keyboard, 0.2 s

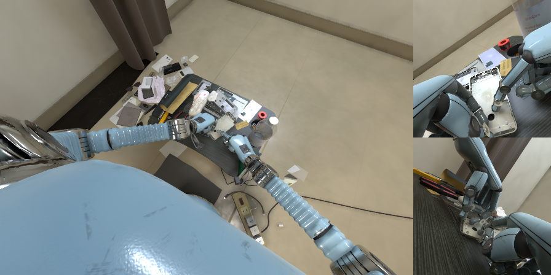R 104 654 218, -17 97 14, -35 -19 91, 0, tips 34 119 86, 33 168 126, 6 63 69, -9 58 62, -21 58 56. L 17 628 279, 3 98 -17, -63 -11 -77, 0, tips 17 -75 126, 17 -104 128, 6 -69 81, -9 -63 72, -20 -60 62. Camera 925, 0 93 36, 100 0 0

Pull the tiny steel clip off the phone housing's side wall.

R> f1 w1
